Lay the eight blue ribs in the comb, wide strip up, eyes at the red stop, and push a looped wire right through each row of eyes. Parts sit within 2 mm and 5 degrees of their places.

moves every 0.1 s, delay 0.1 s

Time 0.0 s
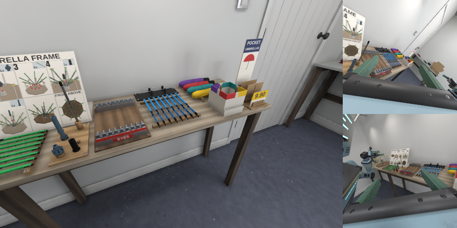C535 R565525290409506542542496591110e619595241 L418524300550508586580458457110e373595241 E507534

hold
R500499500 L500498500
R500495500e505492494 L500495499e498494497
R500489499e509485490 L500490499e498489494
R500485498e508481490 L500485499e498485494
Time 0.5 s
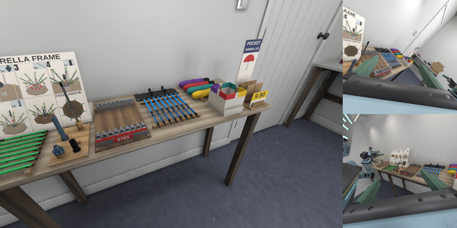C535 R565525290409506542542496591110e620595240 L418524301550508586580458457110e373595241 E507534

R500482499e507478491 L500482500e497481494
R500478500e507474492 L500478500500500500500e496477495
R500474500501500500500e508471494 L500474500e494472496
R500475500e506473495 L500475500e495474497
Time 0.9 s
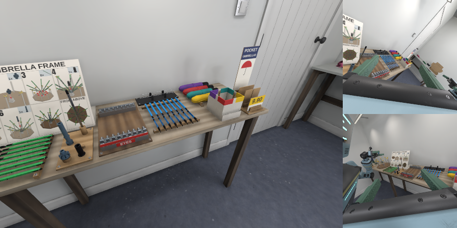C535 R565524292409506542542496591110e624593239 L419523303550507586580458457110e371594241 E507534

R500477500e504475496 L500477500e497477497
R500479500e503476496 L500479500501500500500e499479497
R500481500e502479495 L500481500e500482497
R500481500e502478496 L500480500e500480498
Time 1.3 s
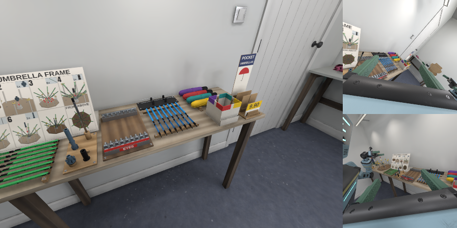C535 R565523294409506542542495591110e626591239 L419522305551507586580459456110e370592242 E507534

R500479500e502477496 L500479500e499478498
R500478500e502476496 L499478500e499477498
R500477499e502475496 L499478499e499477498
R500479499e502477496 L500480499e500479498
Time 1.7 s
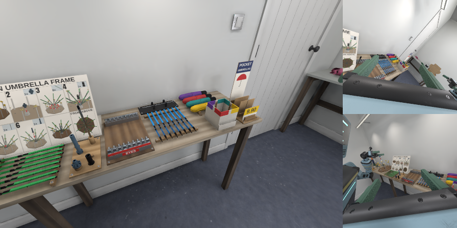C535 R566523297409506542542495591110e627590240 L419522308551507586580459456110e370592244 E507534

R500479500e502477496 L500479500e499479498
R500480500e501478496 L500480500e500480498
R500479499e501477496 L500478499e500479498
R500480499501500500500e500478495 L500480499e501481497
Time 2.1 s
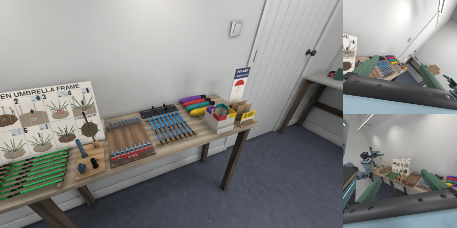C535 R566523300409506542542495591110e628589242 L419522310551507586580459456110e370592246 E507534

R500480500e500477494 L500480500e502481496
R500479500e500475494 L500479500501500500500e502479496
R500479500e500476494 L500479499e502480496
R500480499e499476494 L500480499e502480496
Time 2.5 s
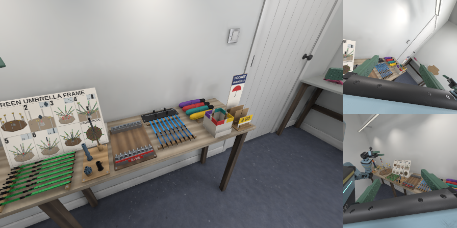C535 R567524304409505542542495591110e629589244 L420523315551506586580459456110e371594250 E507534

R500480499e499475492 L500480500e502479495
R500480500e499474491 L500481500e502479494
R500482501e499475491 L500483501499500500500e503480494
R500486501e498478490 L500485501e504482492
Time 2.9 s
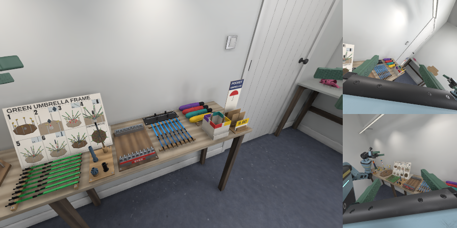C535 R567526311409505542542495591110e629590248 L421526322551506586580459456110e373596254 E507534

R500491502499500500500e497481488 L501491502499500500500e505486490
R500497503e499487491 L501497502e503492492
R501501503499500500500e501494495 L500501503499500500500
R500503502 L500503502
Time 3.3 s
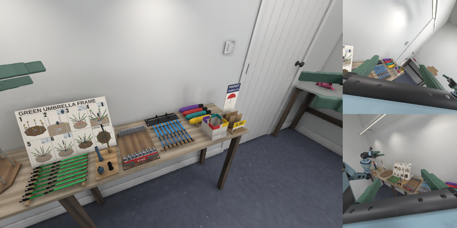C535 R568532320409506542542496591110e629589251 L422531330551507586580458456110e375598259 E507534

R500497499500500500500
hold
hold
hold
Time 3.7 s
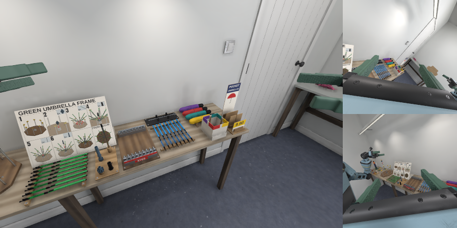C535 R568532320409506542542496591110e630589250 L422531330551507586580458456110e375598258 E507534

R500499500 B504498502
B511495507
L501499502 B519491511
B526488516
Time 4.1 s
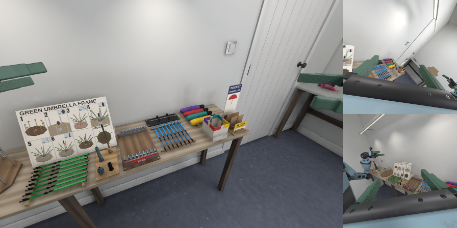C535 R568531320409506542542496591110e630589249 L422531330551507586580458456110e375598259 E507534

B533485520
B540482524
B546479527
B551477530
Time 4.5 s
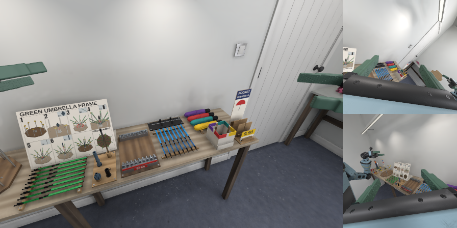C535 R568531320409506542542496591110e629589247 L422530330551507586580458456110e374598258 E507534

B555475532
B558474534
B560473536
B562473537
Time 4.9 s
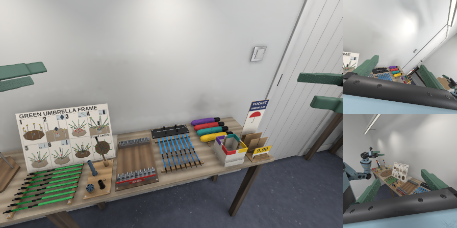C535 R568532320409506542542496591110e628589245 L421530330551507586580458456110e374598257 E507534

B563473538
B563473537
B562473537
B559474535
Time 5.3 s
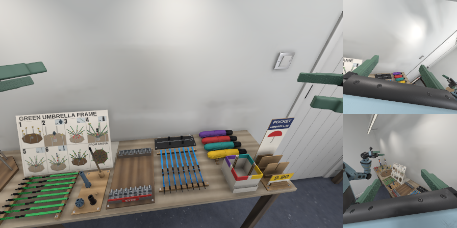C535 R568532320409506542542496591110e628589245 L421530330551507586580458456110e374598257 E507534

B555475533
B551477530
B546479528
B541481525
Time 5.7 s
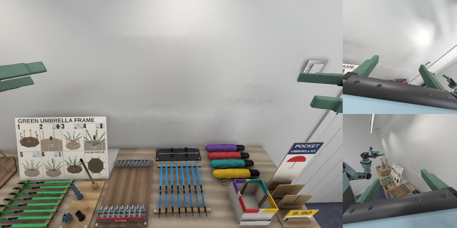C535 R568532320409506542542496591110e628589246 L421530330551507586580458456110e374598257 E507534

B534484521
B528488516
B520491512
B512494508
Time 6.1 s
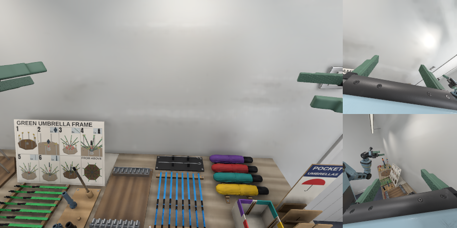C535 R568532320409506542542496591110e629589248 L421530330551507586580458456110e374598257 E507534

B505497503
hold
hold
hold
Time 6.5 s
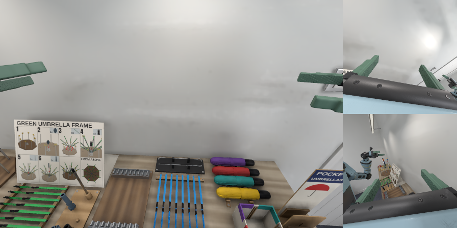C535 R568531320409506542542496591110e630589250 L421530330551507586580458456110e375598258 E507534

hold
hold
hold
hold
E501501
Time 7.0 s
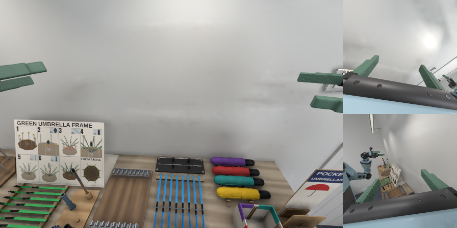C535 R568532320409506542542496591110e630589250 L421530330551507586580458456110e375598258 E507534

E507515
E517538
E526557
E527558
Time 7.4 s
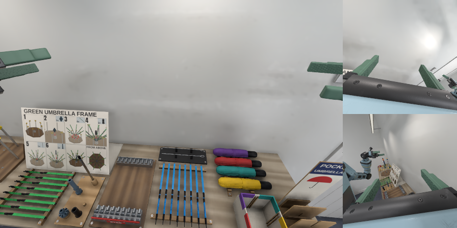C540 R572529317411506546545496589110e631587245 L426528334554507584578458453110e377595264 E510539

E519540
hold
hold
hold
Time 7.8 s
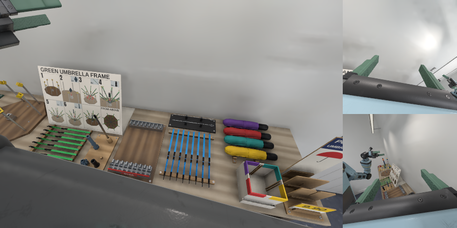C550 R579525313415506553553496585110e632583236 L435524342561507579574458447110e380591276 E514549

hold
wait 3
L502500500500501500500
L505499499501502500500
L510498498502504499500
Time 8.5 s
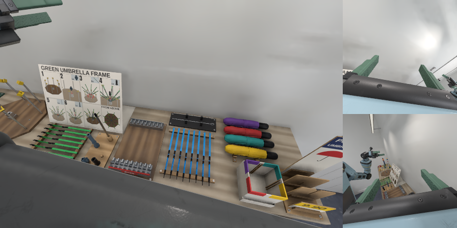C550 R579525313415506553553496585110e632583236 L436524342562507578573458446110e380591276 E514549

L515497497503507499500e502501502
L520496496504509499500e501500502
L524494494506510498500e503500503
L527492492507512497500e504502504
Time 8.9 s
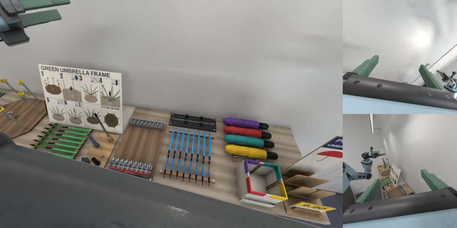C550 R579525313415506553553496585110e632583236 L443523340570502571566460436110e381592277 E514549

L530491490507513496500e505502505
L532491488507515494500e506502506
L533489486508516492500e506502506
L532487485508516491500e507502507
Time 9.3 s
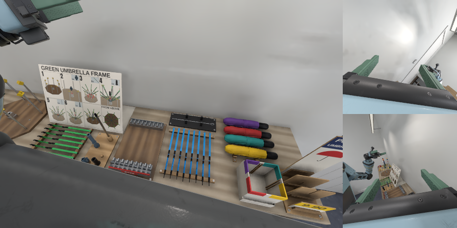C550 R579525313415506553553496585110e632583236 L457519336583489554548464420110e383592279 E514549

L531485483507515489500e508501508
L529484484506515487500e508502508
L527484485506514485500e509502508
L523483487504512484500e509502508
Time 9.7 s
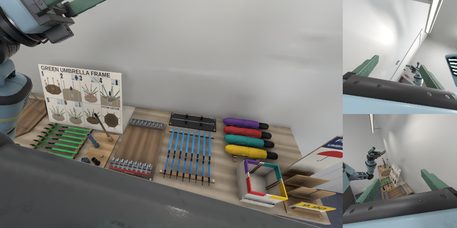C550 R579525313415506553553496585110e632583236 L470512329590469532521467408110e386592283 E514549

L520485491501511482500e510502509
L518486496499509481500e510502509
L516489502496506482500e511501509
L515492507493503482500e511501509
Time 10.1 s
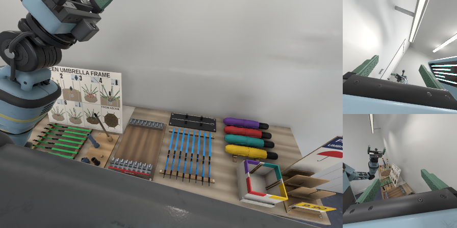C550 R579525313415506553553496585110e632583236 L479505326581445518498465406110e390593287 E514549

L515499514490501484500e511501509
L516506520487498486500e511500509
L517514525484495489500e511500509
L520524529482493493500e510499508
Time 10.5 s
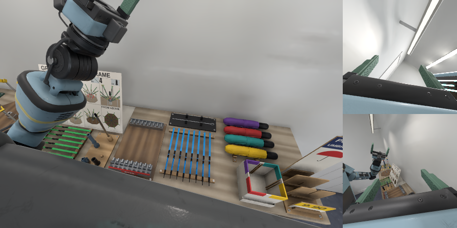C550 R579525313415506553553496585110e632583236 L486506333566431529488452413110e395593291 E514549

L523533531480491497500e510498509
L525541529479490502500e510497509
L528553527478490507500
L528559522479489512500
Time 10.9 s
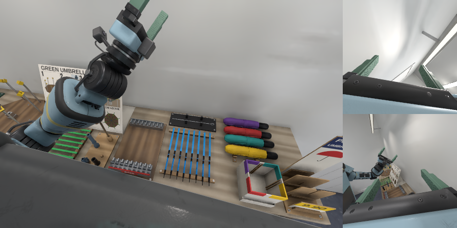C550 R579525313415506553553496585110e632583236 L496522347559444558498428431110e400593295 E514549

L528566516480489517500
L527570508482491521500
L524573502483492524500
L518573497485493526500e511495509
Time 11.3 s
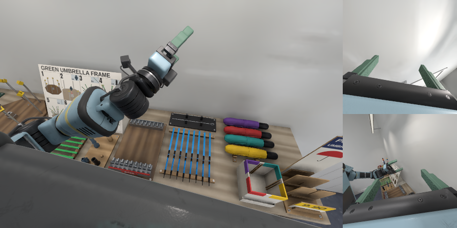C550 R579525313415506553553496585110e632583236 L508552353558480579529415456110e404591299 E514549

L511572491486494529500e509493509
L505569487487496530500e509493509
L499566485489497530500e508493508
L493562484491498529500e507494507
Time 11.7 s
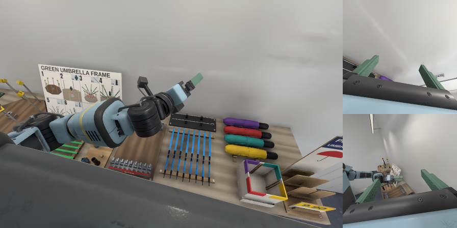C550 R579525313415506553553496585110e632583236 L512584349551522583567429477110e409589303 E514549

L489554482492499528500e507494507
L486549482492500528500e507494506
L484541483493501526500e506494505
L482536485494501523500e505495505
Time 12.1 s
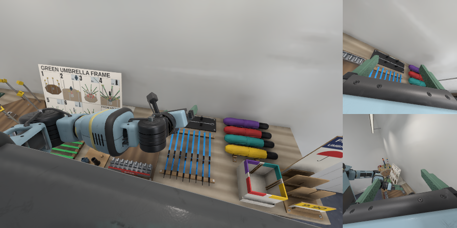C550 R579525313415506553553496585110e632583236 L507607341535550579591462484110e412587306 E514549

L482531486495501521500e505497504
L483524488496501518500e505497503
L485517490497501515500e504496503
L488514492497501512500e503498502
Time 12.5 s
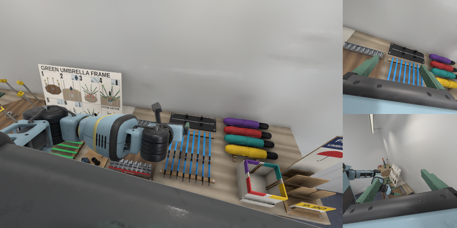C550 R579525313415506553553496585110e632583236 L499620335519564575598489485110e414585308 E514549

L492509495498500508500e502499501
L495505497499500505500e502499501
L498503499
hold
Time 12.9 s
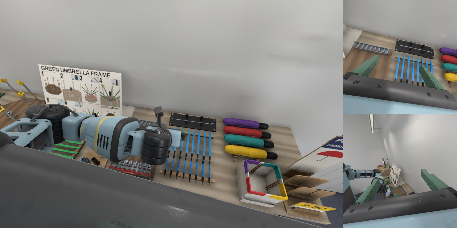C550 R579525313415506553553496585110e632583236 L496624333512568573599500484110e415584308 E514549

hold
hold
L500507500500500500460
L500517501500500500460
L500529502499500499460
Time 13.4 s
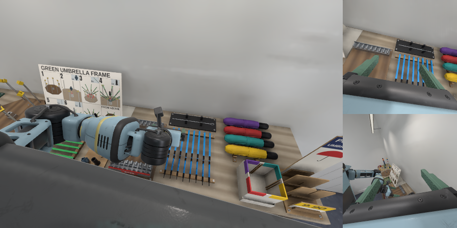C550 R579525313415506553553496585110e632583236 L496625333512567573599500484109e415585308 E514549

L500537502499500499460
L500538502500500500460
L501535502500500500460
L501526501500500500466
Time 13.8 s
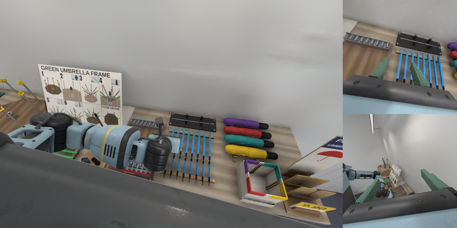C550 R579525313415506553553496585110e632583236 L496640334512568572599499484051e415590305 E514549

L501517500
L500508500
L500503500
hold
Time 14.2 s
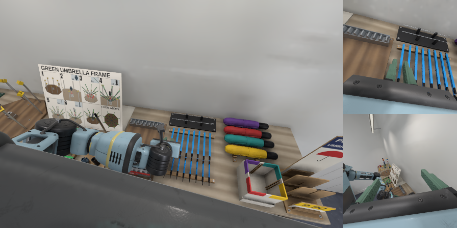C550 R579525313415506553553496585110e632583236 L496648334512568572599499484017e416593303 E514549

hold
hold
L502505499
L504510499499500499500
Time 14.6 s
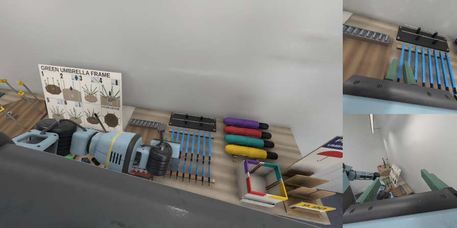C550 R579525313415506553553496585110e632583236 L497648334512568572599499484017e416593303 E514549

L504514499
L503514500
L502513500
L500510500
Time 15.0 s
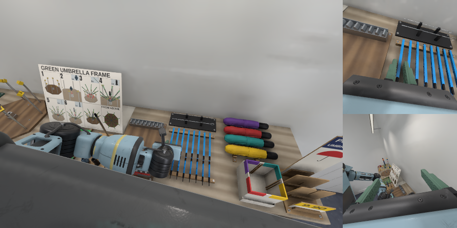C550 R579525313415506553553496585110e632583236 L498654334513568572599498484017e418596302 E514549

hold
L500502499
hold
L500500500
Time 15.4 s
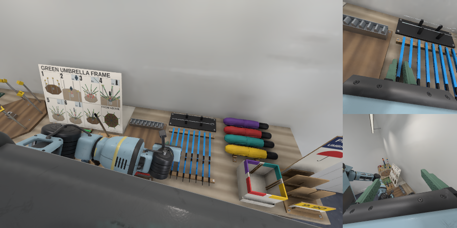C550 R579525313415506553553496585110e632583236 L498656334512568572599498484017e418597301 E514549

L500499501500500500483
hold
L500500500
hold
L500499500
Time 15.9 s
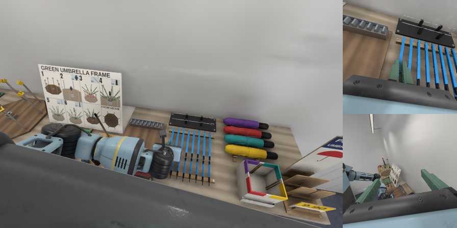C550 R579525313415506553553496585110e632583236 L498656334512568572599498484007e418597301 E514549

L500490500
L498480500
L488473502
L476472505
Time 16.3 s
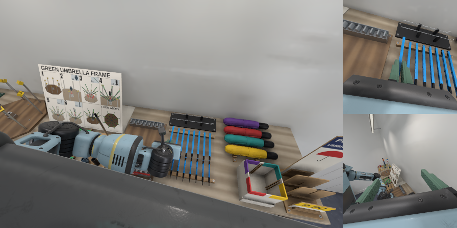C550 R579525313415506553553496585110e632583236 L497650334513569572599498484007e417595302 E514549

L462482508e463478499
L453495508e457479493
L449499509
L449500509
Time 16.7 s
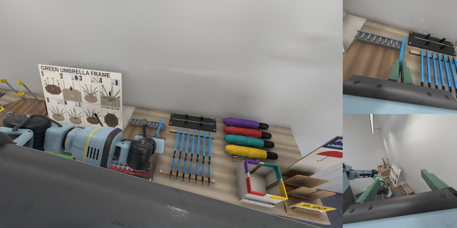C550 R579525313415506553553496585110e632583236 L480644336513569572599498484007e401586301 E514549

L448499510
L448500509500500501500
L452500508
L457500507
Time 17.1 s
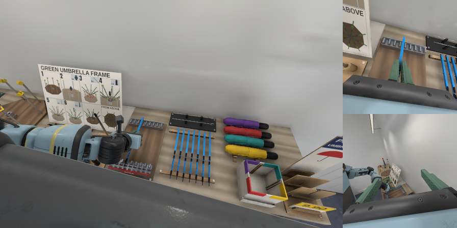C550 R579525313415506553553496585110e632583236 L457643340512569572599499485007e382577291 E514549

L469504505
L483508503
L493507502
hold
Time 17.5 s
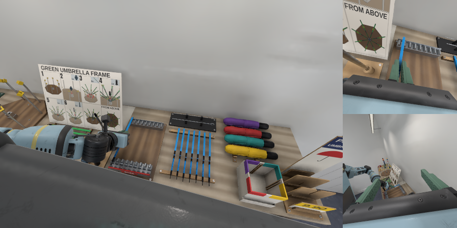C550 R579525313415506553553496585110e632583236 L445645342512569572599499484007e374571284 E514549

hold
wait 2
L501506500
L502512500501500500500
L501514500
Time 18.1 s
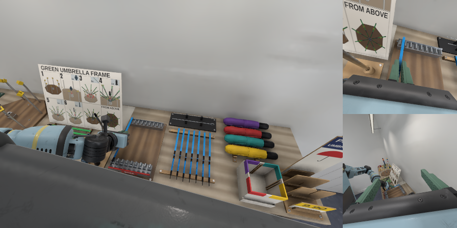C550 R579525313415506553553496585110e632583236 L445647342512568572599499485007e374571284 E514549

L500511500
L500506499
L500503499
hold
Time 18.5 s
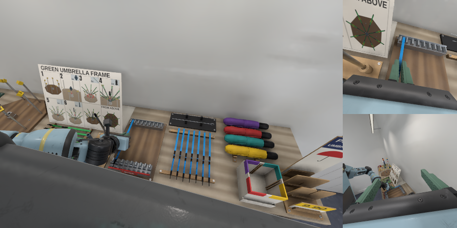C550 R579525313415506553553496585110e632583236 L445651342512568572599499485007e376574285 E514549

hold
L501500499500500500510
L501498499500500500506
L501489500
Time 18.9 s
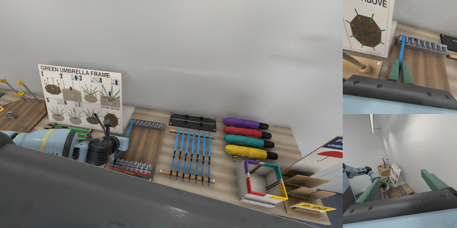C550 R579525313415506553553496585110e632583236 L446651342512568572599499485014e376574285 E514549

L504481500
L520482497e507498510
L537486494e520508519
L548493493e530518523
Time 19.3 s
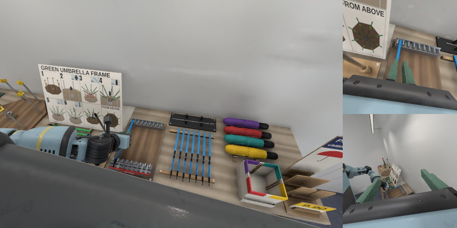C550 R579525313415506553553496585110e632583236 L450645341512568572599499485013e377573287 E514549

L552498492e537524524
L552501491e541524522
L552500491501500499500e544523519
L553500491e547521517
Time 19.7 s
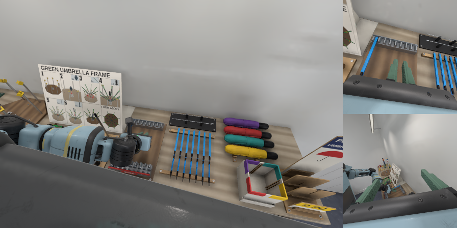C550 R579525313415506553553496585110e632583236 L471644338512568572599499484013e392582297 E514549

L552501490
L550500492
L544503492
L529508494
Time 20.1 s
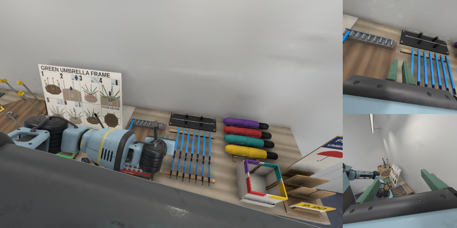C550 R579525313415506553553496585110e632583236 L494644335512567573599499484013e413591303 E514549

L513512497
L504509499
hold
L500501500
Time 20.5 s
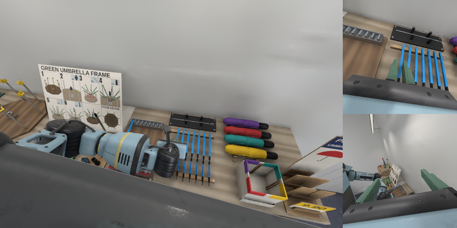C550 R579525313415506553553496585110e632583236 L503648333512567573599499484013e422595303 E514549

hold
hold
hold
L502505500500500500504
L505510500
